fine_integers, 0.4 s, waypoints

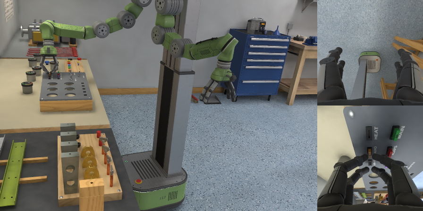R 652 -123 98, 4 34 -94, -99 13 0, 8, tips 18 -11 145, 18 12 146, -18 10 146, -18 -10 145. L 4 633 169, 0 0 -100, 100 -3 0, 126, tips 18 74 147, 18 -74 147, -18 -74 147, -18 74 147. Base. Camera 844 1714 647, -42 -83 -37, -91 41 9
65189,-12289,9800,-18853,21529,3334,785,1762,-1150,14545,1842,1235,14591,-1842,1022,14556,-1842,-996,14492,393,63288,16873,22494,21928,32,12610,1842,7400,14658,1842,-7407,14654,-1842,-7408,14654,-1842,7407,14654,0,0,0

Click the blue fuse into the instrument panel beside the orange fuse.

57508,-23804,11847,-18858,21520,3344,1601,1836,-1635,14612,1842,1599,14693,-1842,1575,14639,-1842,-1596,14692,350,63267,16875,22495,21929,42,12610,1842,7402,14656,1842,-7410,14652,-1842,-7410,14652,-1842,7410,14652,-5,-2,2
